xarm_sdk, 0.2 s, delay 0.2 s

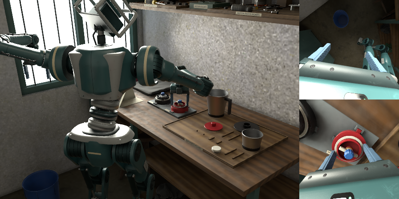R 479 -287 58, 0 0 -100, 4 -100 0, 83. L 196 476 285, -1 0 -100, 17 -99 0, 110. Base. Camera -1211 -536 779, 90 23 -38, 24 -97 -3
right.set_servo_cartesian([479.5, -287.4, 57.6, -179.9, -0.1, 2.4])
right.set_gripper_position(645)
left.set_servo_cartesian([195.5, 475.5, 284.9, -179.7, 0.4, 9.8])
left.set_gripper_position(850)
base.move(0.0, 0.0, 0.0)

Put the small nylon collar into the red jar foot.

right.set_servo_cartesian([479.3, -287.6, 53.7, -179.9, -0.1, 2.3])
right.set_gripper_position(568)
base.move(0.0, -0.2, 0.0)
